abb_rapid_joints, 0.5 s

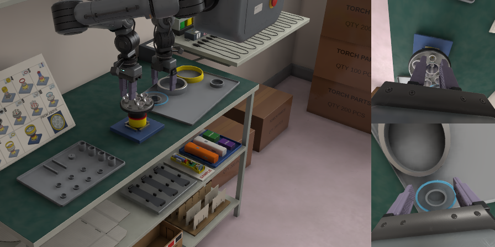R joints 76 26 -125 90 -49 -12 65, 410 -167 65, -1 0 -100, -100 2 1, 84. L joints 76 36 -108 117 -72 -22 79, 337 149 176, 0 0 -100, 100 -1 0, 30. Torso joints 592. Base. Camera -791 1467 1125, 47 -71 -53, -82 -57 4
T_ROB_R: MoveAbsJ [76.0,25.6,-125.3,90.1,-48.6,-12.2,65.2], vmax, fine, tool0;
T_ROB_R: g_MoveTo 83.7;
T_ROB_L: MoveAbsJ [75.6,35.7,-107.7,116.8,-71.5,-22.2,78.8], vmax, fine, tool0;
T_ROB_L: g_MoveTo 29.8;
Set_torso [591.7];
Set_base [0.0,0.0,0.0];

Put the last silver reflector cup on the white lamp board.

T_ROB_L: MoveAbsJ [74.3,35.4,-108.1,115.4,-70.2,-23.1,77.3], vmax, fine, tool0;
T_ROB_L: g_MoveTo 27.7;
Set_base [0.1,0.0,0.0];
